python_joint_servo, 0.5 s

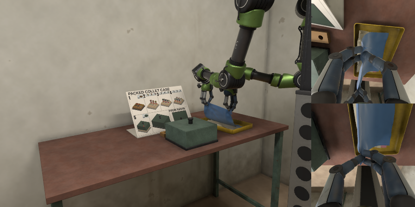R joints -31 -7 111 35 -84 120, 367 23 143, 0 0 -100, 5 -100 0, 0, tips 0 -6 142, 12 6 144, -12 6 144. L joints -15 17 84 38 -88 109, 556 27 151, 0 1 -100, 2 -100 -1, 0, tips 0 7 142, 12 -8 145, -12 -8 145. Torso joints 804. Base. Camera -560 1106 474, 84 -50 -20, -52 -85 -4
right.servo_j([-0.540, -0.114, 1.933, 0.609, -1.464, 2.101])
right.gripper.move(0.000)
right.move_thumb(0.000, -0.006, 0.142)
right.move_index(0.012, 0.006, 0.144)
right.move_middle(-0.012, 0.006, 0.144)
left.servo_j([-0.257, 0.295, 1.465, 0.662, -1.542, 1.900])
left.gripper.move(0.000)
left.move_thumb(0.000, 0.007, 0.142)
left.move_index(0.012, -0.008, 0.145)
left.move_middle(-0.012, -0.008, 0.145)
torso.move(0.804)
base.move(0.000, 0.000, 0.000)

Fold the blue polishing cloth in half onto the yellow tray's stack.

right.servo_j([-0.550, -0.107, 1.913, 0.607, -1.456, 2.107])
right.move_thumb(0.000, 0.006, 0.137)
right.move_index(0.012, -0.003, 0.140)
right.move_middle(-0.012, -0.003, 0.140)
left.servo_j([-0.247, 0.291, 1.454, 0.672, -1.533, 1.882])
left.move_thumb(0.000, -0.003, 0.137)
left.move_index(0.012, 0.001, 0.141)
left.move_middle(-0.012, 0.001, 0.141)
